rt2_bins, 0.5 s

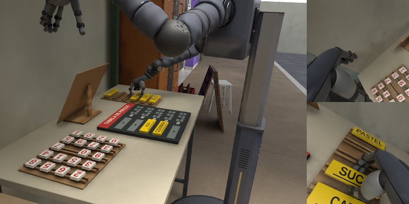R 572 -140 880, -4 22 -98, 99 17 0, 36, tips 15 21 124, 24 71 126, 6 72 126, -10 40 66, -22 39 59. L 436 555 1291, 0 0 -100, -100 0 0, 96, tips 15 12 123, 21 -106 124, 4 -106 125, -13 -107 122, -28 -104 102. Base. Camera -164 1169 1344, 40 -86 -32, -89 -44 6

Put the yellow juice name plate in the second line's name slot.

0 117 146 163 128 128 128 204 129 136 127 127 125 127 128 126 127 128 128 126 129 128 126 128 128 128 128 128 128 0 128 128 128 128 128 128 128 128 128 128 128 128 128 128 128 128 128 128
